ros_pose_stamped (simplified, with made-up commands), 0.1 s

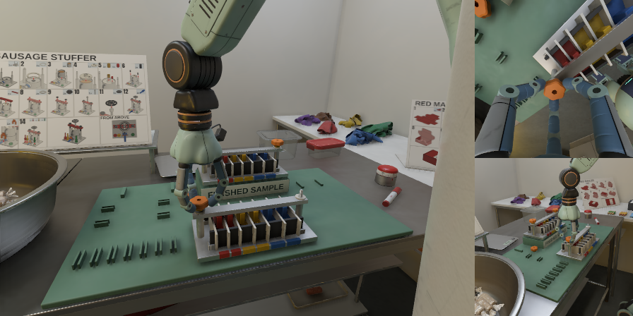R 357 175 977, 0 0 -100, -98 -19 0, 32, tips 0 -23 147, 22 12 148, -20 12 148. Base. Camera -62 267 1225, 86 -36 -35, -38 -92 2
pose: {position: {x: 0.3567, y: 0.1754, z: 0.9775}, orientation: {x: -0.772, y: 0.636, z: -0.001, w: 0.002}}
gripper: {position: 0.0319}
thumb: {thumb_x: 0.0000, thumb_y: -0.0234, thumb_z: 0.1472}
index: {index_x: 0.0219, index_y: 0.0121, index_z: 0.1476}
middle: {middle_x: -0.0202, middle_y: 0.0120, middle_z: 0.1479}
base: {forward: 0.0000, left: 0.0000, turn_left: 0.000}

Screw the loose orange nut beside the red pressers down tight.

pose: {position: {x: 0.3570, y: 0.1754, z: 0.9772}, orientation: {x: -0.606, y: 0.795, z: -0.001, w: 0.002}}
gripper: {position: 0.0151}
thumb: {thumb_x: 0.0000, thumb_y: -0.0127, thumb_z: 0.1427}
index: {index_x: 0.0068, index_y: 0.0040, index_z: 0.1405}
middle: {middle_x: -0.0056, middle_y: 0.0029, middle_z: 0.1408}
base: {forward: -0.0001, left: -0.0002, turn_left: 0.000}
